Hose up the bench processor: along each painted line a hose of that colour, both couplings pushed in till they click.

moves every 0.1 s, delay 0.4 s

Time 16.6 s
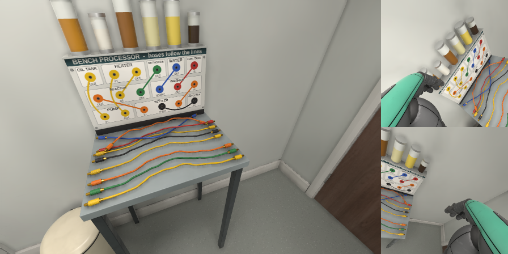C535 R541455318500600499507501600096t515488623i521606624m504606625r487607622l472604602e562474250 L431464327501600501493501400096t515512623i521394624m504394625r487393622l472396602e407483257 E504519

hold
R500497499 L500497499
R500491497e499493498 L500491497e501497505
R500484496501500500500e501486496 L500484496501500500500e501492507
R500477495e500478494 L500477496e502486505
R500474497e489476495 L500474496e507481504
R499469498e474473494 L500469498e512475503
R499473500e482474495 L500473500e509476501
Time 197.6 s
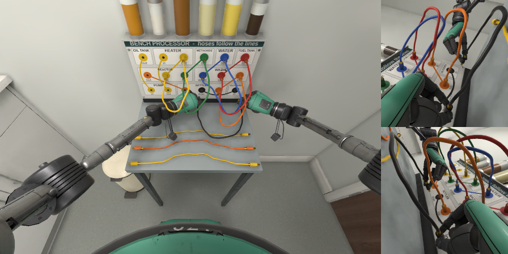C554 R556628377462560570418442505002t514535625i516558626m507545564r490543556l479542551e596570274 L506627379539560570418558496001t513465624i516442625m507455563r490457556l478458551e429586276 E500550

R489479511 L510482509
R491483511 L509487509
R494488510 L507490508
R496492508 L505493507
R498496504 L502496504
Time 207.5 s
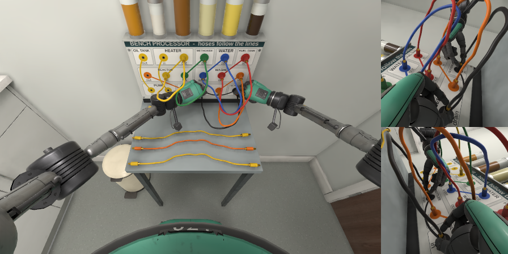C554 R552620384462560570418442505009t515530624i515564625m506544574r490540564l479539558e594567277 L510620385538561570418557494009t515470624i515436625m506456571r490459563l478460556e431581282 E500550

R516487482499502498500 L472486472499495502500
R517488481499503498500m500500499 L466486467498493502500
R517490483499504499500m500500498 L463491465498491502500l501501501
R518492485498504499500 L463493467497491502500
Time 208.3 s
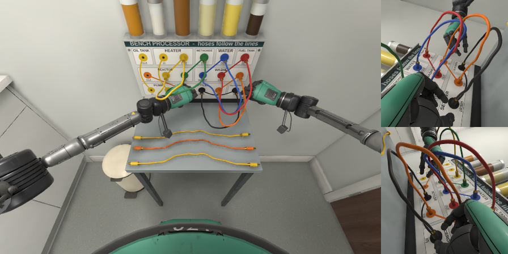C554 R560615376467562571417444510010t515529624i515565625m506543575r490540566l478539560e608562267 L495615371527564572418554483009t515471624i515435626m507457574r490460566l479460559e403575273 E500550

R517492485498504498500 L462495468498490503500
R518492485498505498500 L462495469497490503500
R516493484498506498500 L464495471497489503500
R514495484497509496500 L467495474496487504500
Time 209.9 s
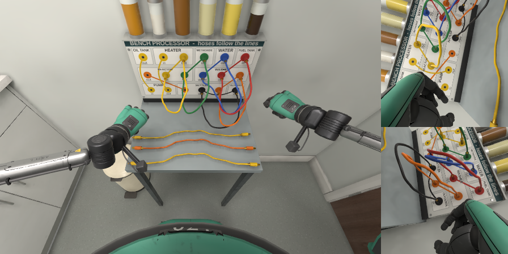C554 R575612353521578559429470564010t515529624i515564625m506543574r490540566l478539560e621554240 L450613339466576556442530424009t515471624i515435626m507457574r490460566l479461560e380557257 E500550

R489511490497517494500 L498510501497486504500
R488511491497517494500 L498512501497487504500
R487513491497517494500 L498513502497487505500
R485514492497517494500 L499514502496486505500
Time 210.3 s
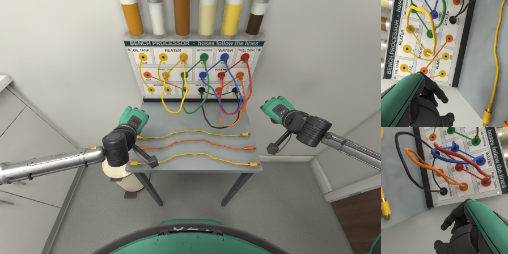C554 R573616348539578549444478580010t515529624i515564625m506543574r490540566l478539560e617564240 L447616339452576544456523413009t515471624i515435626m507457574r490460566l479461560e385563262 E500550

R481517493497516493500e466532515 L499516503496486505500
R476520496497516493500 L499519504496486504500
R471523499498515493500 L500521505497486504500e525513514
R466526502498513494500 L501523505497487504500
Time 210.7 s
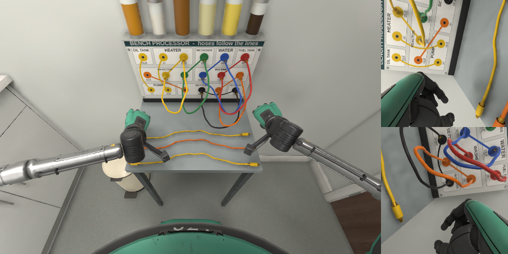C554 R569620344554576534463485592010t515529624i515564625m506543574r490540566l478539560e607578244 L446621339440574531472516405009t515471624i515435626m507457574r490460566l479461560e393570267 E500550

R472520503499509496500 L501517505498491503500
R485510502 L500509502
hold
hold
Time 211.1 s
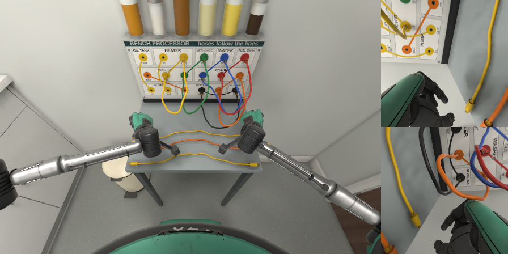C554 R560629343567572519483490598010t515529624i515564625m506543574r490540566l478539560e589590251 L445629340432572514491510401009t515471624i515435626m507457574r490460566l479461560e403576272 E500550

hold
hold
R500505501 L500507500
R500509502501500500500 L501513499500499500500
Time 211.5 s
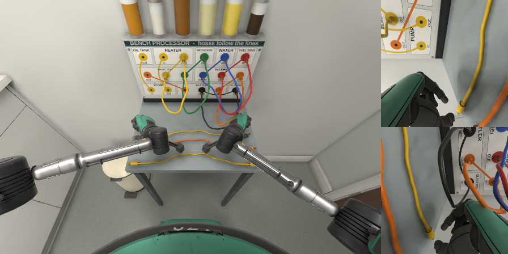C554 R554633343570570514489491599010t515529624i515564625m506543574r490540566l478539560e584592253 L445632341430570509496509400009t515471624i515435626m507457574r490460566l479461560e405577273 E500550

R500512501 L501515499
R500512500 L501512500
R500510500 L500510500
R500509500 L500509500
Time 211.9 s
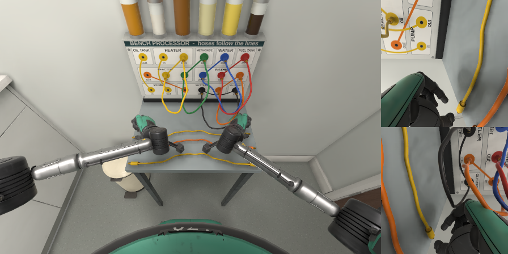C554 R554634344570570514489491599010t515529624i515564625m506543574r490540566l478539560e584592253 L445634341430571509496509400009t515471624i515435626m507457574r490460566l479461560e406578272 E500550

R500507500 L500508500
R499507499 L500507500
R500506500 L499506499
R501505500t504500500 Lt504501501
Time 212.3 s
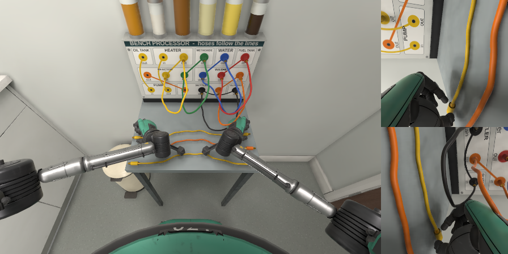C554 R555638344570570515489490599010t515529624i515564625m506543574r490540566l478539560e583593253 L445639340429570508497509400009t515471624i515435626m507457574r490460566l479461560e408580272 E500550

Rt506499501 L498504500t506502501
Rt507499501
Rt508499501 Lt507503501
Rt505504501i500496500 Lt505497501i501506500
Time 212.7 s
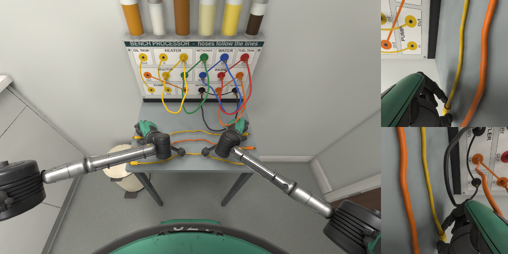C554 R554640344570570515489490599009t510530624i515564625m506543574r490540566l478539560e582593254 L446640341430570509497509400008t511469624i515435626m507457574r490460566l479461560e408580272 E500550

Lt504497501
Rt505505500i501495500 Lt504496501i501507500
Rt505507500i501494500 Lt504494500i501508499
Ri501494500 Lt504493500i501509499
Rt504506500i501493500 Lt504493500i501509499
Rt504506499i501492498 Lt504497499i501506498
